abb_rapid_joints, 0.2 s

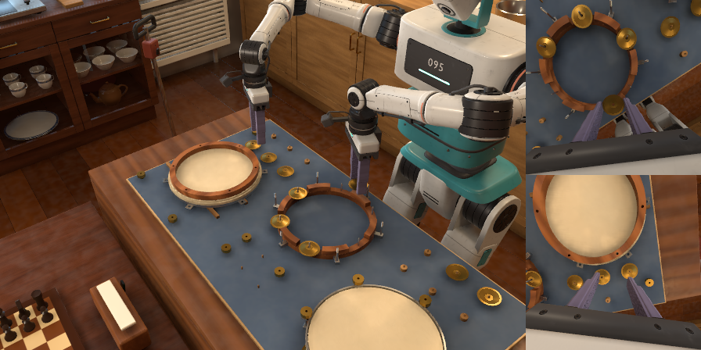R joints 112 62 -117 101 -81 81 -126, 458 -348 89, 1 0 -100, -32 -95 0, 64. L joints 108 12 -106 105 -76 75 -117, 371 -1 89, -1 1 -100, -42 -91 0, 49. Torso joints 384. Base. Camera 1104 763 953, -40 -67 -62, -84 54 -5
T_ROB_R: MoveAbsJ [112.1,62.0,-116.9,100.7,-81.3,80.7,-125.6], vmax, fine, tool0;
T_ROB_R: g_MoveTo 63.9;
T_ROB_L: MoveAbsJ [107.5,11.7,-106.2,104.6,-75.5,74.5,-116.8], vmax, fine, tool0;
T_ROB_L: g_MoveTo 48.9;
Set_torso [384.0];
Set_base [0.0,0.0,0.0];

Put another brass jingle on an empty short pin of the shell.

T_ROB_R: MoveAbsJ [111.0,65.9,-117.7,98.8,-83.2,80.6,-127.5], vmax, fine, tool0;
T_ROB_L: MoveAbsJ [105.5,4.3,-105.0,97.1,-75.7,74.8,-122.3], vmax, fine, tool0;
T_ROB_L: g_MoveTo 43.0;
